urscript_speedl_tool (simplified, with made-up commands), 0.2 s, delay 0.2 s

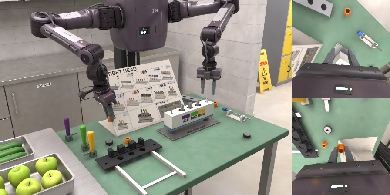R -168 500 1099, 17 98 12, -57 0 82, 22. L 300 477 1317, 0 100 -1, 90 0 -43, 42. Base. Camera 604, -1 36 93, 100 2 0

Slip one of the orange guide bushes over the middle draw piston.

right: speedl(in_tool([-0.211, -0.084, 0.007, 0.00, 0.00, 0.00]), a=5)
right: rq_move(234)
left: speedl(in_tool([0.205, 0.048, 0.092, 0.04, 0.01, -0.45]), a=5)
left: rq_move(158)
set_base([0.000, 0.000, 0.00])
